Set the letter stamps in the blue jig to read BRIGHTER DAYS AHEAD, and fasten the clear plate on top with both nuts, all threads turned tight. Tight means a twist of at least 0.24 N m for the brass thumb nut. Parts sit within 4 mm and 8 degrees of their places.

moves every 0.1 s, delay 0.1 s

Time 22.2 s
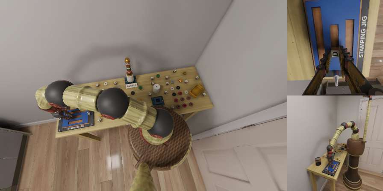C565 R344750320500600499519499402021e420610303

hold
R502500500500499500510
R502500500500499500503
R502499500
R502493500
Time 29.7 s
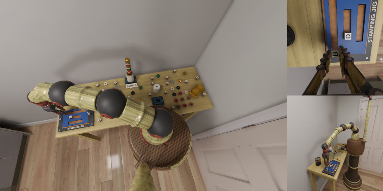C565 R331742328500600499519499402021e418615306

R502510501
R502513500
R500510500
R501508500
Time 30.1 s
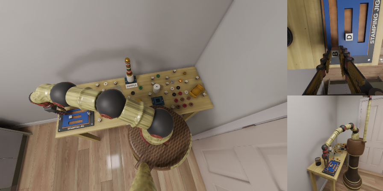C565 R331746329500600499519499402021e417620306

R501506500
R501504500
R502504500
hold
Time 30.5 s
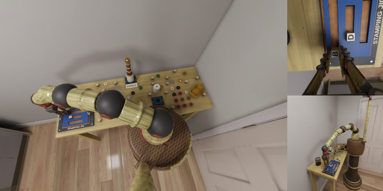C565 R331749329500600499519499402021e417622307

hold
R502499500500500500510
R502499500500500500503
R502498500
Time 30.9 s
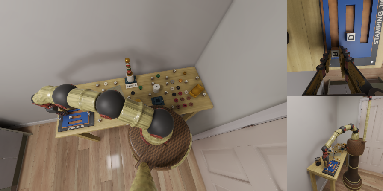C565 R331750329500600499519499402021e417623307

R502493500
R502483500
R503467501500503501500
R506454503500507500504
